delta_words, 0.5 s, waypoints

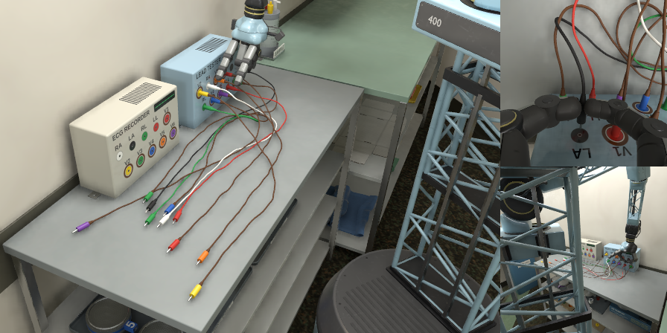R 12 686 1489, -11 99 -7, -40 -11 -91, 2, tips 0 -15 157, 30 126 155, 0 11 159, -30 127 155. Base. Camera 790, 2 57 82, 100 -4 0

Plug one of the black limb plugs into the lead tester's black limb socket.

R left 20 up 1 away 10 tipaway 1 ccw 1 tipleft 2 close 2t500518488i500500500m500471479r500500500 B500500500
